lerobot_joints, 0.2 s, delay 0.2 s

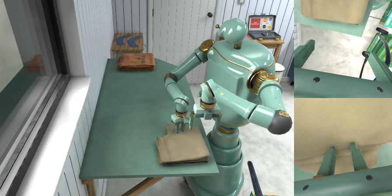R joints 57 12 -79 99 92 -118 26, 371 3 52, 0 1 -100, 100 8 1, 30. L joints 98 59 -81 123 137 -121 -5, 396 252 283, 1 0 -100, -94 34 -1, 110. Torso joints 357. Base. Camera 977 986 1039, -31 -78 -55, -93 37 0
{"right_j1.pos": 57.3, "right_j2.pos": 12.3, "right_j3.pos": -79.5, "right_j4.pos": 99.1, "right_j5.pos": 92.2, "right_j6.pos": -117.8, "right_j7.pos": 26.4, "right_grip.pos": 27, "left_j1.pos": 97.9, "left_j2.pos": 59.3, "left_j3.pos": -81.3, "left_j4.pos": 122.5, "left_j5.pos": 137.2, "left_j6.pos": -120.9, "left_j7.pos": -5.1, "left_grip.pos": 100, "t1.pos": 357.1, "forward.pos": 0.0, "left.pos": 0.0, "turn_left.pos": 0.0}

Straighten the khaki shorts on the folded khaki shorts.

{"right_j1.pos": 57.8, "right_j2.pos": 12.4, "right_j3.pos": -79.7, "right_j4.pos": 99.7, "right_j5.pos": 93.1, "right_j6.pos": -118.1, "right_j7.pos": 27.1, "right_grip.pos": 27, "left_j1.pos": 97.9, "left_j2.pos": 59.3, "left_j3.pos": -81.3, "left_j4.pos": 122.5, "left_j5.pos": 137.3, "left_j6.pos": -121.0, "left_j7.pos": -5.1, "left_grip.pos": 100, "t1.pos": 356.5, "forward.pos": 0.1, "left.pos": 0.2, "turn_left.pos": 0.0}
